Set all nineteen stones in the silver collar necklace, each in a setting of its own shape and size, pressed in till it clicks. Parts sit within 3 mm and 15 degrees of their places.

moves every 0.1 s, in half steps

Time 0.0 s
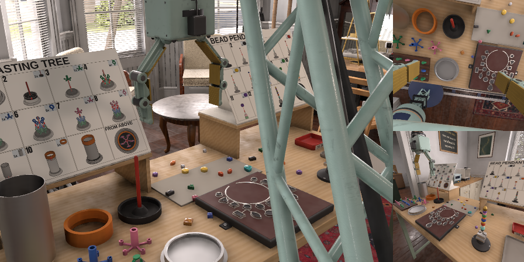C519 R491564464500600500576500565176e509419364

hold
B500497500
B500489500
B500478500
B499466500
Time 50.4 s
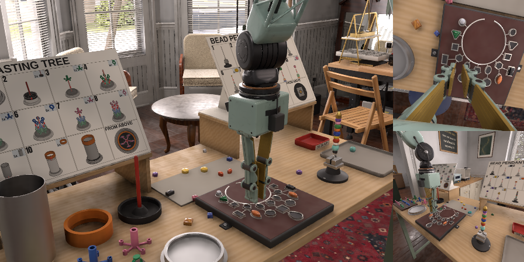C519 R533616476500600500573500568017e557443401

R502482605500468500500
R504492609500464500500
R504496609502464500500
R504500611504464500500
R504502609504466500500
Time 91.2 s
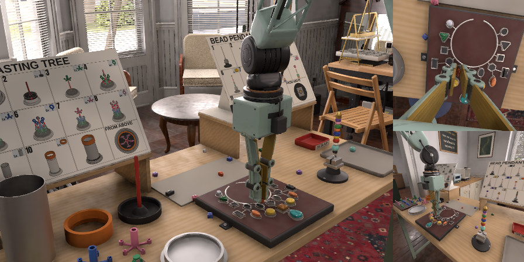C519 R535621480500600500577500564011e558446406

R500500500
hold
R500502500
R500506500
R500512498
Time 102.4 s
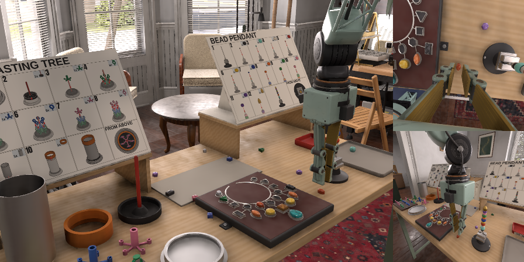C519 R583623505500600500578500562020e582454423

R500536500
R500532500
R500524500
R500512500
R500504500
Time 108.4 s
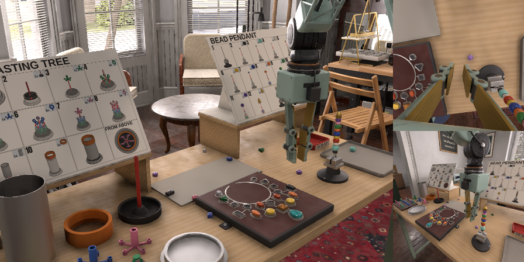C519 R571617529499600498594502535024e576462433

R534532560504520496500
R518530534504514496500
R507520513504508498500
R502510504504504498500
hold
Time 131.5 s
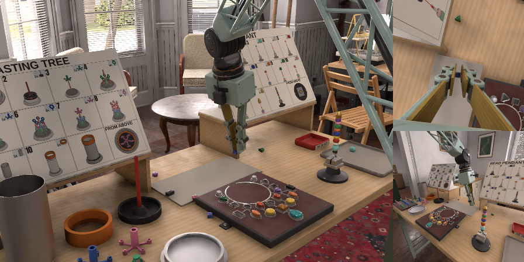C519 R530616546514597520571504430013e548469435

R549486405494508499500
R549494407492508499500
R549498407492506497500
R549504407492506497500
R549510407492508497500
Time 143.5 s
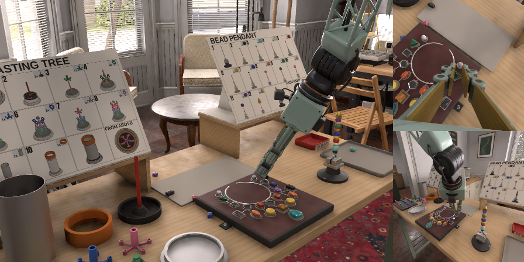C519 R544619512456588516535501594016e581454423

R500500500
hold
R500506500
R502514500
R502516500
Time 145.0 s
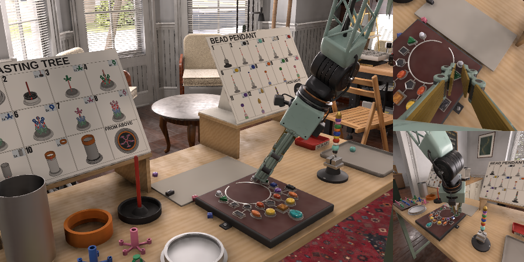C519 R544623513456588517535500594016e581456426

R500500498
R500498498
hold
hold
R500500500
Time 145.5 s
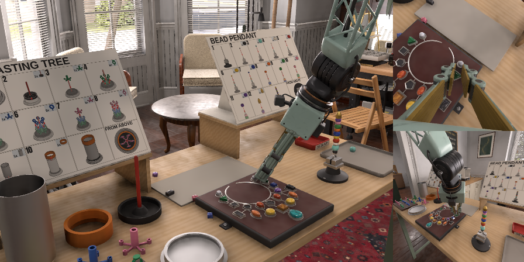C519 R544623513455588517535500594016e582456425

hold
hold
hold
R500500500498500500510
R500500500498500498505
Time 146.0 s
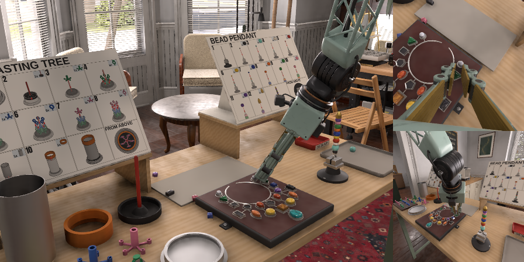C519 R544623513455588517535500594016e582456425

hold
hold
R500494500
R500480498502500500500
R490468503504496500500
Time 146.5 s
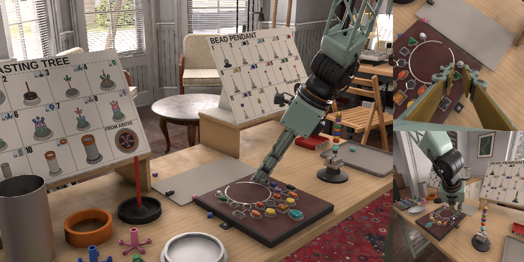C519 R544622512456588517535500594022e581455424

R460462512506490501500
R429468522504482498503
R410476528502476496503
R404484533500472496503
R402492533500472498503
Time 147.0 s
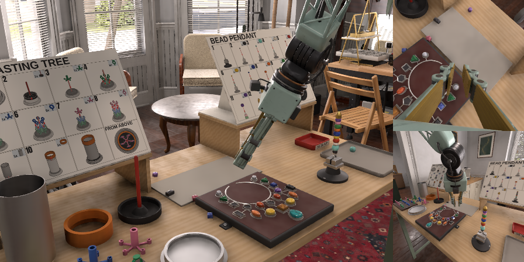C519 R527614518456589512519496598022e572456424

R402494533500472498503
R402496533500472496503
R400500533501474494500
R398502531501474494500
R398504531503476494500
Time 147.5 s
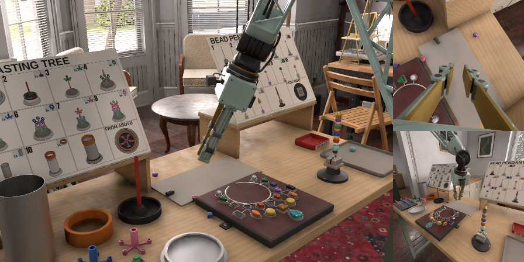C519 R501613526460592500494498600025e556465434

R398508531503476492500
R398512529505478491500
R398516531505478489500
R404520528505480489500
R415526523503482488500
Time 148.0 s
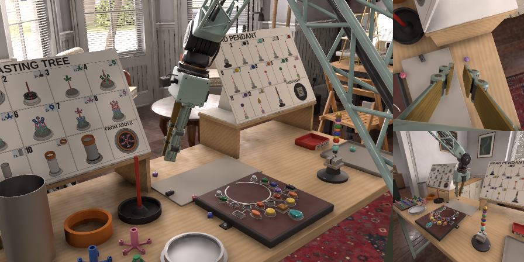C519 R475616534472596493472498596025e537480443

R432530515503484488500
R457528509503490490500
R479520504503496494500
hold
hold
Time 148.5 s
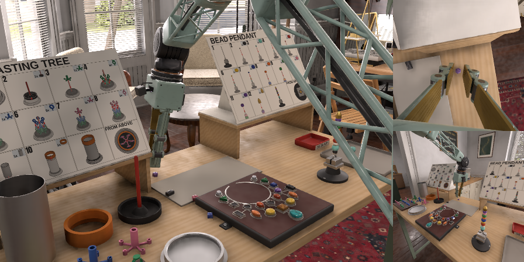C519 R465621537481598492464501593025e526489446

hold
hold
R496514498500498500500
R492528497
R490538497
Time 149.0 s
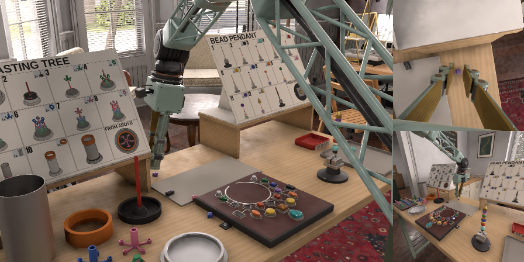C519 R464624536480598492464500593025e526490447

R492534497
R494522497
R496512498
hold
hold
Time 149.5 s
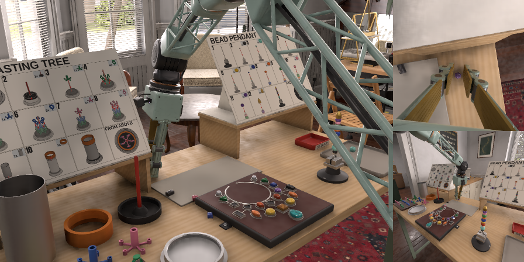C519 R463629536480598492464500593025e524492448

hold
R500500500500500500484
hold
hold
hold
hold
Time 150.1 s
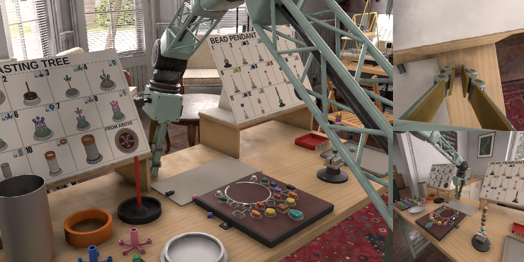C519 R463629536480598492464500593015e524492448

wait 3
R502488502502500500500
R508474499
R530450485502502502500
R550438467502504502500
R568440447502506502500
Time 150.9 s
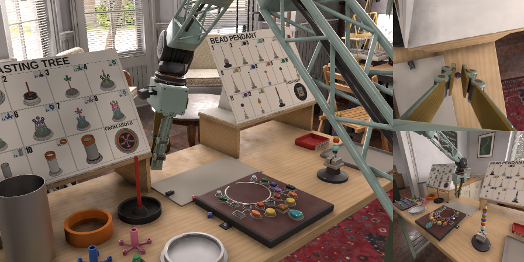C519 R468621533479598495465497594015e529483442

R578456434500506500500
R581474426496504500500
R579480424494504497500
R581486425494506497500
R581490423494506497500
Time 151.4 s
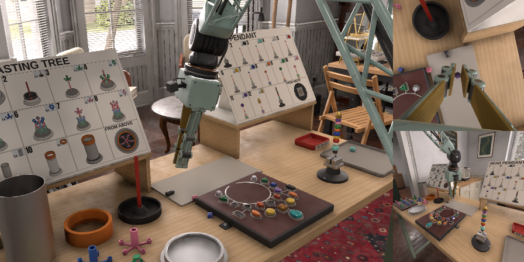C519 R489613514477597497471496596015e543463427

R579494422494506497500
R579498422494506495500
R579502422494506495500
R579504422494506495500
R577512422494506495500
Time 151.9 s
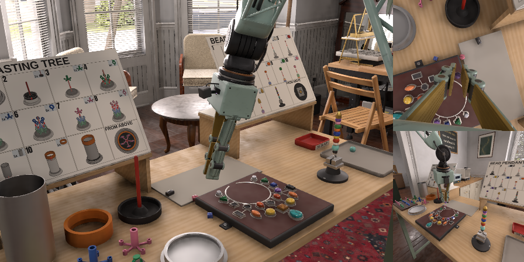C519 R509613494476597498477496597015e555450413

R575516424494508495500
R568522431494508495500
R557526442494506495500
R536528464
R518524482496500496500
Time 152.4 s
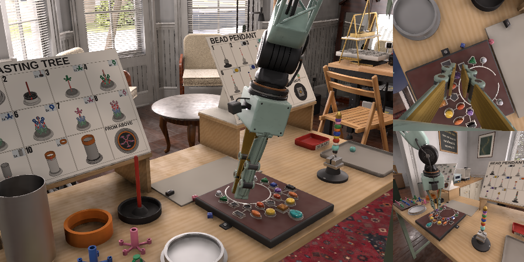C519 R525618478477597498483498599015e562445407

R507516495496500496500
hold
hold
hold
R500506502
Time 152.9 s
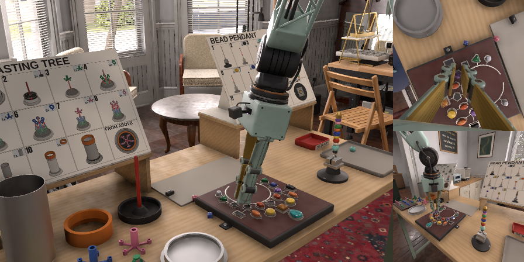C519 R526620477479598496483500599015e562446408

R500512502
R500514502
R500512500
R500510500
R500510500
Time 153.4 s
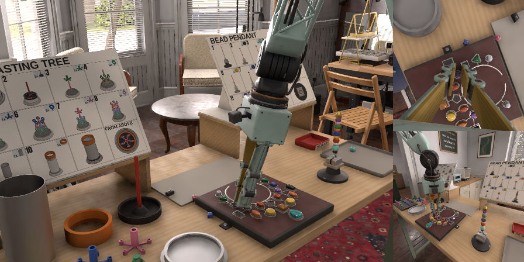C519 R526623478479598496483500599015e561448410

R500510500
R500514500
R500516500
R500518500500500500500
hold
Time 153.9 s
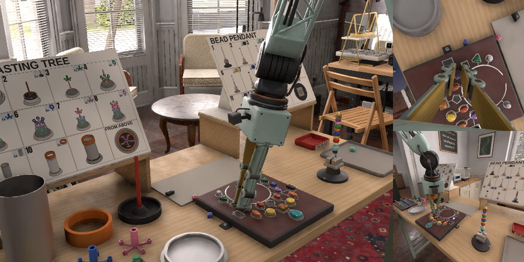C519 R526624478479598496483500599015e561448411

hold
R500508500
R500500500
R500498500
hold
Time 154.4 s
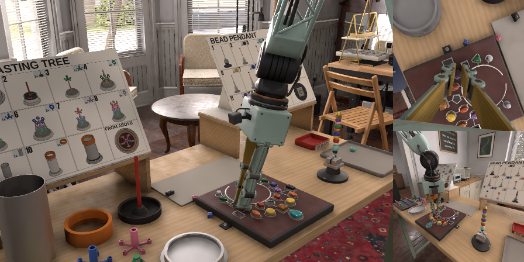C519 R526623478479598496483500599015e561448410

hold
R500500500500500498510
R500500500500500500505
hold
hold
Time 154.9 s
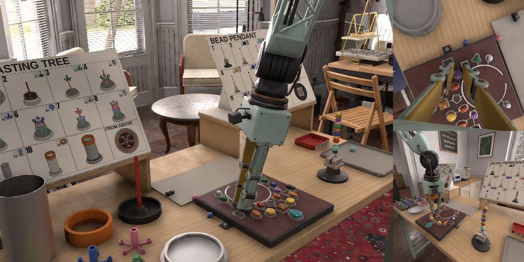C519 R526623478479598497483500599021e561448410

R500492500
R500480500
R500476500
R496486498
hold
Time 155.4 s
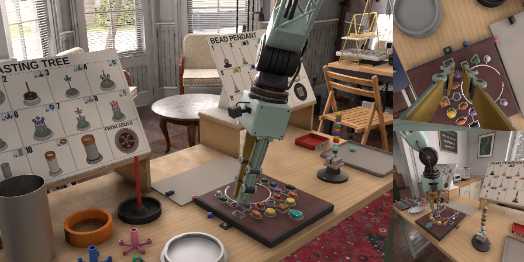C519 R525620477479598497483500599020e561446408

hold
hold
R500502500500500500480
hold
R500500500
hold
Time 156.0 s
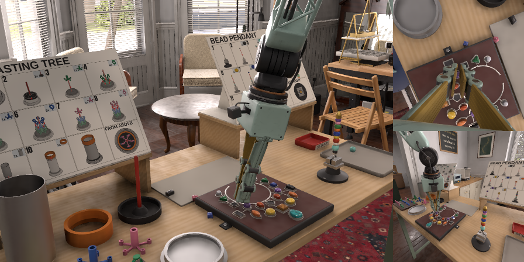C519 R525620477479598497483500599000e561446408

hold
hold
R500504500
R500510500
R500512500
R500510500
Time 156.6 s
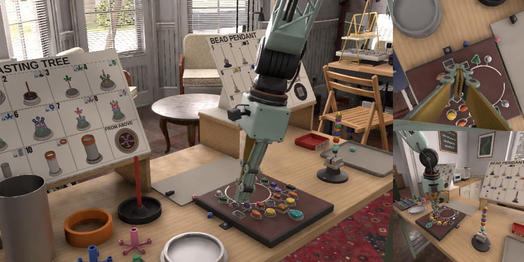C519 R525622477479598497483500599000e561447409

R500508500
R500510500
R500514500
R500516500
R498518500
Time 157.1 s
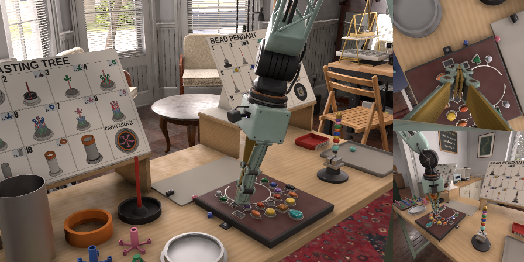C519 R525622477480598497483500599000e561447409

hold
R498512500
R500502500
R500496500
hold
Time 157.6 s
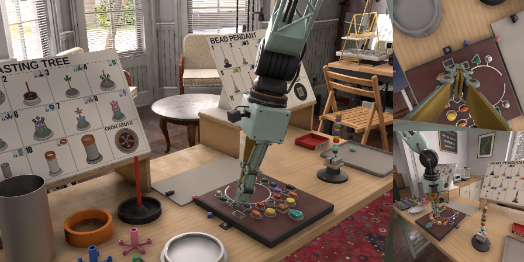C519 R525622477479598497483500599000e561447409

hold
hold
R500486500502500500500
R496472502504500500500
R481466510504506500500
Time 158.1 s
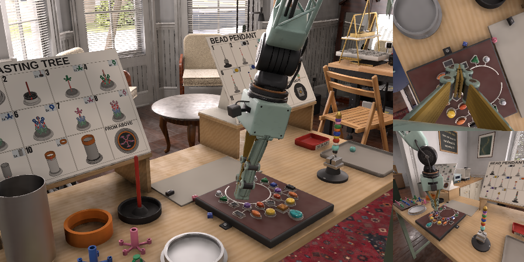C519 R525618478479598499484498599000e561445406

R461474522500512498531
R444482532496520496500
R435488537494528495500
R431494541493532493500
R431498543495534493500
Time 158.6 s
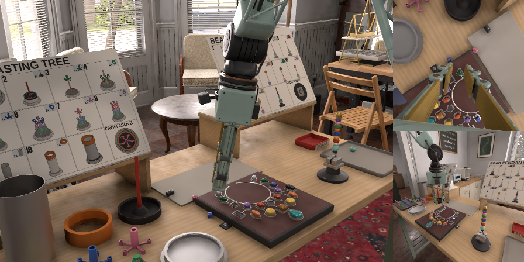C519 R510614487484599498506503600031e553447408

R429500540497534494500
R429502538497534494500
R429504540499534494500
R431506541499536494500
R431508539501536494500
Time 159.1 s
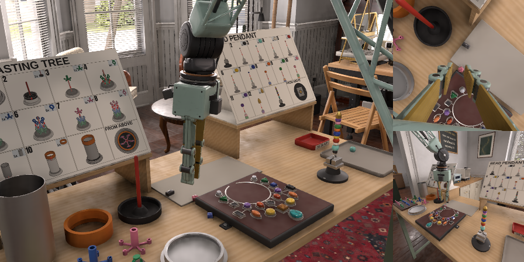C519 R492615497491600499538505593031e540455415

R433514539501538492500
R440520534501538490500
R449522528503536492500
R468522517503530494500
R483518508502522496500
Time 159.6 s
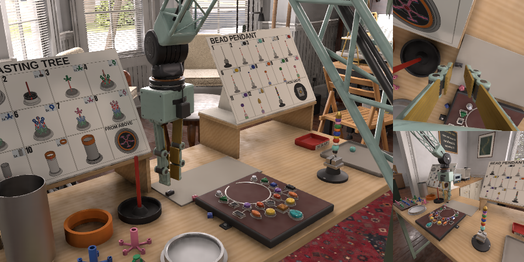C519 R479620504500600499564501577031e528465422

R496510504502510498500
hold
hold
hold
R498516500500502500500
